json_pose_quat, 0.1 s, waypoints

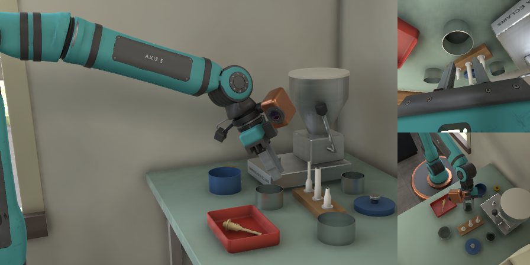R 665 -80 83, 37 -28 -88, 59 81 -1, 36. Camera 97 -1112 495, 34 91 -26, 93 -36 -5
{"arm": {"position": [0.665, -0.080, 0.083], "rotation": [0.227, 0.298, 0.924, -0.077], "gripper": 0.036}}

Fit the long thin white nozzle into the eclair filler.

{"arm": {"position": [0.701, -0.057, 0.083], "rotation": [0.320, 0.272, 0.902, -0.100]}}
